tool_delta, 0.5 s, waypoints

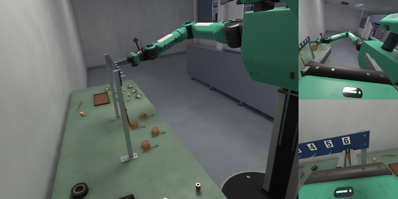R -208 229 1089, -95 15 -28, -28 0 96, 14. L 270 -14 613, -2 10 99, 100 1 2, 110. Camera 596, -4 39 92, 99 11 0

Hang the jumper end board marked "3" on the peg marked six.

R499500512500500500487 L500500500500500500500
